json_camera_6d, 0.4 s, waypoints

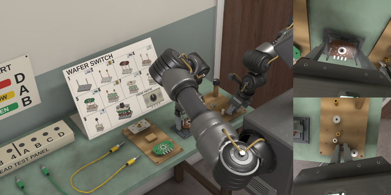R 355 53 1720, -28 58 77, 62 -50 61, 11. L 174 97 1668, 5 80 60, 81 -39 44, 100. Base. Camera 1120, -6 -80 -60
{"right": {"position": [0.355, 0.053, 1.720], "rotation": [-0.735, -0.642, 0.218, 0.618, -0.502, 0.605], "gripper": 0.011}, "left": {"position": [0.174, 0.097, 1.668], "rotation": [-0.585, -0.463, 0.666, 0.809, -0.387, 0.442], "gripper": 0.100}, "base": [0.000, 0.000, 0.000]}

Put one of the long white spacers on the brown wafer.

{"right": {"position": [0.354, 0.051, 1.718], "rotation": [-0.734, -0.643, 0.217, 0.618, -0.501, 0.606], "gripper": 0.008}, "left": {"position": [0.167, 0.049, 1.628], "rotation": [-0.585, -0.473, 0.658, 0.810, -0.387, 0.441], "gripper": 0.100}, "base": [0.000, 0.000, 0.000]}
